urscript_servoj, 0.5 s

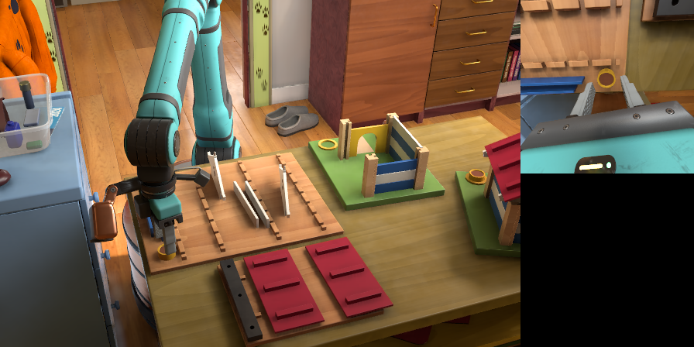R joints 33 7 100 0 72 57, 615 -361 53, 0 0 -100, 100 0 0, 47. Camera 1525 -630 839, -73 39 -56, 47 88 -1
servoj([0.5775, 0.1303, 1.7502, 0.0032, 1.2574, 0.9915])
rq_move(146)

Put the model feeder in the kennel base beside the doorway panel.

servoj([0.5780, 0.1353, 1.7817, 0.0033, 1.2212, 0.9909])
